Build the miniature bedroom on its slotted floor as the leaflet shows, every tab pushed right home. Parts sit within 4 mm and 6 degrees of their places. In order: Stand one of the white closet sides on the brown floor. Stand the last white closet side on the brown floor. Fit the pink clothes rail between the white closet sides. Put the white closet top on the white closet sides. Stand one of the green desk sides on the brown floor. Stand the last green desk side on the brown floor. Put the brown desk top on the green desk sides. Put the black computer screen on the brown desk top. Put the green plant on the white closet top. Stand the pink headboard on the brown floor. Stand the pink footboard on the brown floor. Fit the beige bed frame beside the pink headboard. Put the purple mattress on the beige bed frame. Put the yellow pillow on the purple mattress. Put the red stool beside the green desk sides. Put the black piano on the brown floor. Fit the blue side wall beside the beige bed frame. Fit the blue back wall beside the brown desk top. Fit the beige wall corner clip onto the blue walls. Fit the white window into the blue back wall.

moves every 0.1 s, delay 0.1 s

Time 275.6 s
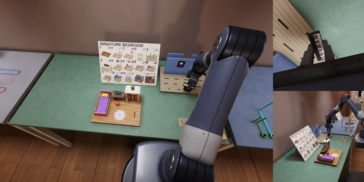C555 R580672373500600500447500415025e560551317 E505555

R446499470499521501500
R446500470499521501500
R446500471500521500500
R446500472500521500500
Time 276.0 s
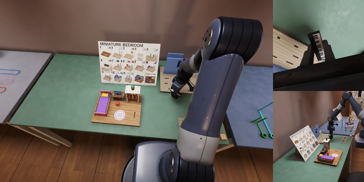C555 R556672360500600500423500436025e548544312 E505555

R445500472500521501500
R446500473500521501500
R445499474500521501500
R445500475500521501500
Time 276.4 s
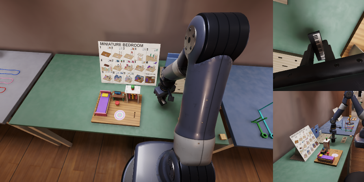C555 R531672348500600500407500464025e535539307 E505555

R445501476500521501500
R445502478500521502500
R446502480499520502500
R453504484499517501500
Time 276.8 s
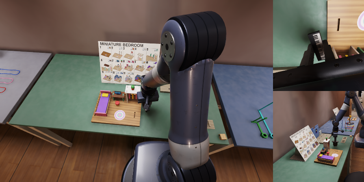C555 R507673338500600500400500495025e521539302 E505555

R462506488500514501500
R475509493500509501500
R487510497500505501500
R495506500
